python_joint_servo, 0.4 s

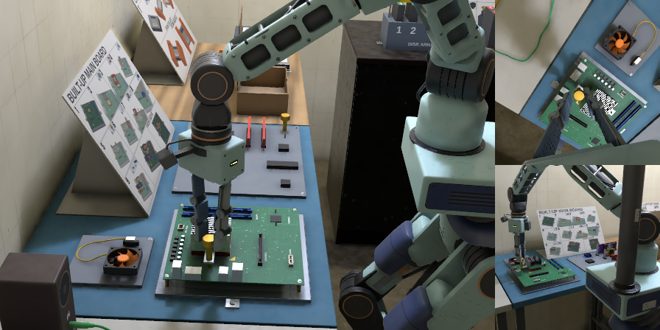R joints -63 44 -41 93 34 56 135, 471 307 96, 0 1 -100, 82 -57 -1, 31. Torso joints 337. Base. Camera 344 1208 727, 7 -88 -48, -100 -9 3
arm.servo_j([-1.096, 0.766, -0.719, 1.615, 0.594, 0.985, 2.352])
arm.gripper.move(0.031)
torso.move(0.337)
base.move(0.000, 0.000, 0.000)

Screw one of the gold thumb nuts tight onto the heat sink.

arm.servo_j([-0.983, 0.712, -0.545, 1.607, 0.443, 0.946, 1.597])
